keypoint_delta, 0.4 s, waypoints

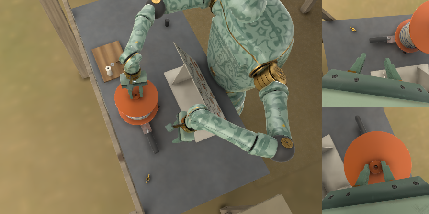R -90 1094 480, 5 94 -34, -98 -1 -18, 34. L 80 1057 289, -34 94 -3, -6 1 100, 54. Base. Camera 1276, 2 93 36, 100 -2 0

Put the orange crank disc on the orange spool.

R499504499492499501511501504 L500500501499501499500501499 B500500500
